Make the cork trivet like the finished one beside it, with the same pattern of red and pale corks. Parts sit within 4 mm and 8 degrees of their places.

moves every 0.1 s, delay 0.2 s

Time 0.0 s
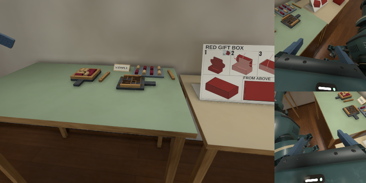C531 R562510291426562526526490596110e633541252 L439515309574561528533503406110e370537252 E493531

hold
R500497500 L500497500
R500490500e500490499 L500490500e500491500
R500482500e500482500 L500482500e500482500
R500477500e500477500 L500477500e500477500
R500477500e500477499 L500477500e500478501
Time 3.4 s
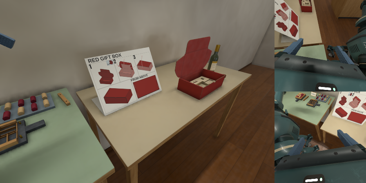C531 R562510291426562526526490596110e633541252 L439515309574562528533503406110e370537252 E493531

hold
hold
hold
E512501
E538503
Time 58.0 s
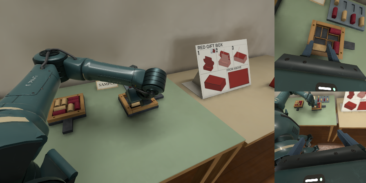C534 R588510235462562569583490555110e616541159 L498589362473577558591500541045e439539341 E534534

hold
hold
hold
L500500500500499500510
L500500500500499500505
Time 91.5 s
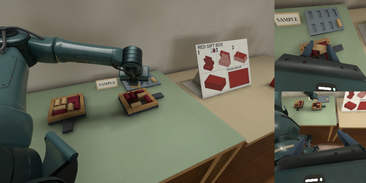C534 R588509235462562569583490555110e616540158 L498576380501576565600500498045e424523333 E534534

L497507479499481500500
L498507482500483500500
L498508485500486500500
L498507489500490500500
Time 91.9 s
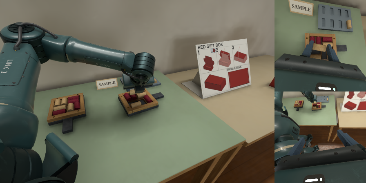C534 R588509235462562569583490555110e616540158 L497579371484576563597500525045e433521336 E534534

L498505493499493500500
L499503496
hold
L500501499500500500500
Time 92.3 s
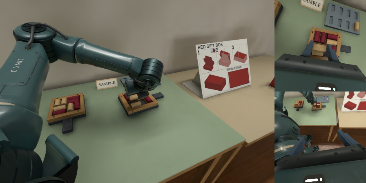C534 R588509235462562569583490555110e616540158 L496582366474576559592500540045e438521337 E534534

hold
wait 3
L499502504
L498504507
L497510508500499500500
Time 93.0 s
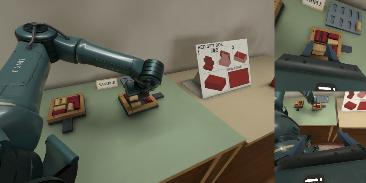C534 R588509235462562569583490555110e616540158 L496582365473576559591500541045e438521338 E534534

L498514505
L499514503
L500511501e503501501
L500508500
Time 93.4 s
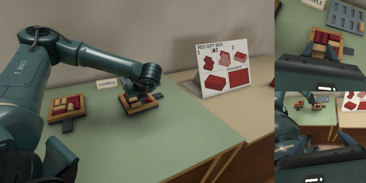C534 R588509235462562569583490555110e616540158 L495586368473576559591501542045e438523338 E534534

L501505500
hold
hold
L500500500
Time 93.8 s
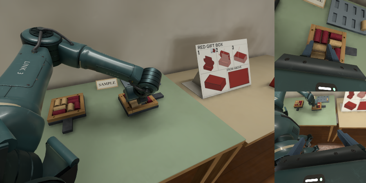C534 R588509235462562569583490555110e616540158 L495590368473576559591500542045e439524338 E534534

hold
L500500500500500500510
L500500500500500500505
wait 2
L500499500
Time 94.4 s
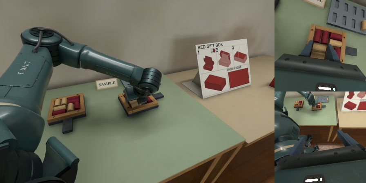C534 R588509235462562569583490555110e616540158 L495590368473576559591501542050e439524338 E534534

L500494501
L501487502500501500508
L503481505501506500500
L505479509501512500500
L507480514501516501500
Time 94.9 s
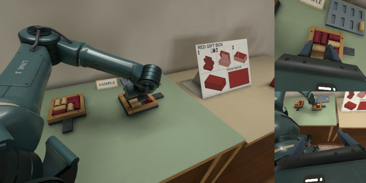C534 R588509235462562569583490555110e616540158 L495586369473576559591500541057e438523338 E534534

L508484518501518501500
L510488520502519500500
L510491521502519500500
L511494521502519500500
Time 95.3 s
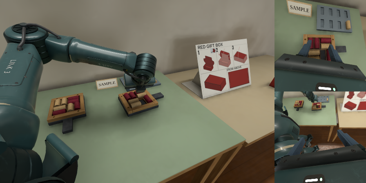C534 R588509235462562569583490555110e616540158 L498579375487575565598501518058e433522336 E534534

L511496522501519500500e489502496
L511498523501519500500e490501496
L511499522502519499500
L512501522502519499500
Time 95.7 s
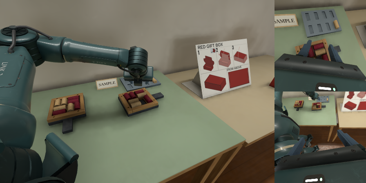C534 R588509235462562569583490555110e616540158 L503576384506574567600501491058e428523334 E534534

L512502522501519499500
L511502522501519500500
L511502521501519500500
L511503521501519499500
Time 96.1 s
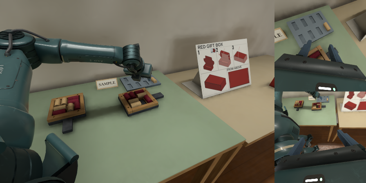C534 R588509235462562569583490555110e616540158 L508577393525573564593500464058e425525334 E534534

L511503522501519499500
L510503522501519499500
L511504521502519499500
L511505521502519499500
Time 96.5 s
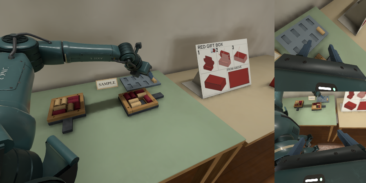C534 R588509235462562569583490555110e616540158 L512578402542572556580500441058e425527334 E534534

L511505521501519499500
L510506521501519499500
L510508520501519499500
L509508517501518499500
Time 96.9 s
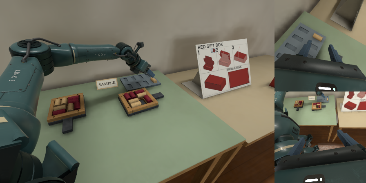C534 R588509235462562569583490555110e616540158 L517580411556570544562499421058e429531337 E534534

L508507514501515499500
L505506510501511499500
L504505507501507500500
L502503504501503500500
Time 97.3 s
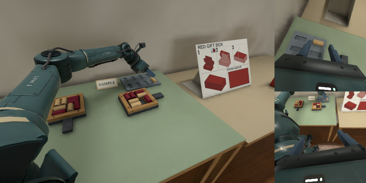C534 R588509235462562569583490555110e616540158 L520583419567568529541499409058e441540341 E534534

L501501502
hold
L500500500500500500500
hold
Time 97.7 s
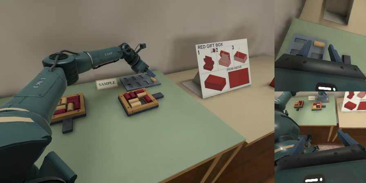C534 R588509235462562569583490555110e616540158 L521584420568568528538500408058e443542342 E534534

L500500500
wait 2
L505504502
L511508504
L514514505500501500500
L512517505
